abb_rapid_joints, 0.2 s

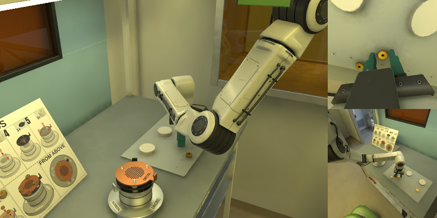R joints -49 36 98 100 -36 -94 -73, 661 -153 35, 0 0 -100, 33 -95 0, 35. Torso joints 551. Base. Camera 397 835 688, 29 -85 -45, -95 -32 0
MoveAbsJ [-48.8,36.5,98.2,100.4,-35.9,-93.7,-73.0], vmax, fine, tool0;
g_MoveTo 34.5;
Set_torso [550.5];
Set_base [0.0,0.0,0.0];

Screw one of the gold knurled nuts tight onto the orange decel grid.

MoveAbsJ [-49.2,36.1,99.0,99.4,-35.3,-92.1,-72.2], vmax, fine, tool0;
Set_base [0.0,-0.1,0.0];
